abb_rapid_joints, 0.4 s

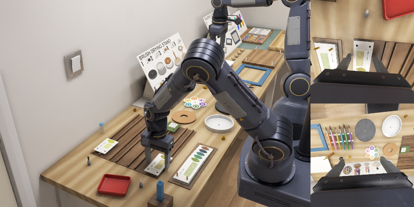R joints -15 13 -25 85 -15 81 -7, 441 -335 270, 0 0 -100, 0 100 0, 110. L joints 12 33 7 110 -38 41 -66, 430 250 25, 0 0 -100, 100 0 0, 67. Torso joints 481. Camera -48 1055 790, 45 -75 -48, -86 -51 -2
T_ROB_R: MoveAbsJ [-15.0,13.0,-24.9,84.6,-14.6,80.6,-7.2], vmax, fine, tool0;
T_ROB_R: g_MoveTo 110.0;
T_ROB_L: MoveAbsJ [11.7,32.8,7.2,110.4,-37.8,41.2,-66.0], vmax, fine, tool0;
T_ROB_L: g_MoveTo 67.0;
Set_torso [481.2];

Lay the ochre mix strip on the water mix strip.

T_ROB_L: MoveAbsJ [11.7,33.7,6.8,110.6,-38.4,40.2,-65.5], vmax, fine, tool0;
